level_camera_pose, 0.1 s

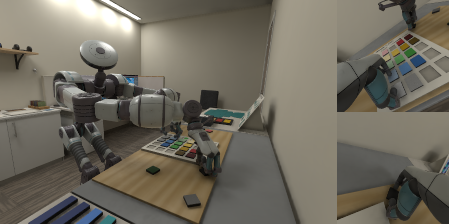R 159 353 589, 0 100 1, 33 1 -94, 19, tips 24 30 133, 25 84 135, 9 54 88. L 22 336 946, -7 100 3, -89 -8 44, 27, tips 24 -26 133, 25 -91 135, 9 -55 87. Base. Camera 368, 1 19 98, 100 -3 0
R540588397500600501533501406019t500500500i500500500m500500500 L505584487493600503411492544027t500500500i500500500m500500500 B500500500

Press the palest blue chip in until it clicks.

R540588397500600501533501406004t501505499i501494499m500500496 L505589486492600504411491544027m500500504
